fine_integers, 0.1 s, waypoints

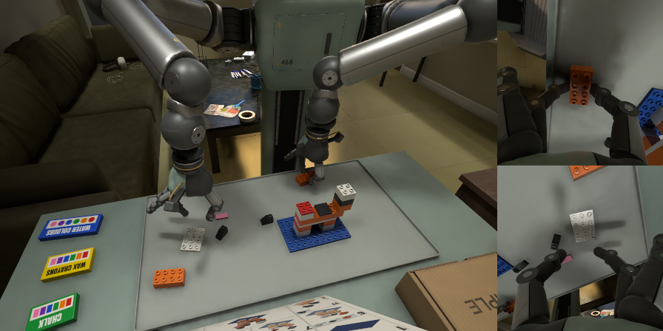R 547 -316 87, 0 -6 -100, -23 -97 6, 43, tips 0 -31 145, 23 103 129, 0 29 147, -23 101 131. L 373 -11 28, -5 -2 -100, 94 33 -5, 26, tips 0 23 144, 23 -95 136, 0 -21 146, -23 -92 138. Base. Camera 937 -195 560, -76 1 -65, 4 100 -3
54672,-31601,8681,30624,-3506,124,4282,0,-3126,14523,2303,10256,12887,0,2926,14694,-2303,10090,13076,37260,-1069,2760,-17955,-25439,713,2633,0,2291,14442,2303,-9456,13581,0,-2113,14621,-2303,-9224,13779,0,0,0

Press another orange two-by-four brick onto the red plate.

54632,-31639,8707,30584,-3535,148,12610,0,-7546,14510,2303,10227,12908,0,7377,14709,-2303,10320,12851,37241,-1071,2792,-18007,-25416,727,1269,0,1280,14096,2303,-8410,14231,0,-579,14085,-2303,-8907,13984,57,7,2
